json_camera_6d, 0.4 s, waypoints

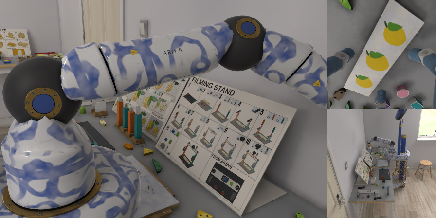R 393 302 526, -4 95 32, 77 23 -59, 94, tips 0 -55 147, 48 27 146, -48 28 147. Base. Camera 476, 4 -94 -33
{"arm": {"position": [0.393, 0.302, 0.526], "rotation": [0.636, -0.228, 0.737, 0.771, 0.232, -0.593], "gripper": 0.094, "thumb": [0.000, -0.055, 0.147], "index": [0.048, 0.027, 0.146], "middle": [-0.048, 0.028, 0.147]}, "base": [0.000, 0.000, 0.000]}

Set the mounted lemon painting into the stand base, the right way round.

{"arm": {"position": [0.394, 0.316, 0.533], "rotation": [0.636, -0.231, 0.736, 0.771, 0.230, -0.594], "gripper": 0.095, "thumb": [0.000, -0.055, 0.146], "index": [0.048, 0.027, 0.146], "middle": [-0.047, 0.028, 0.146]}, "base": [0.000, 0.000, 0.000]}
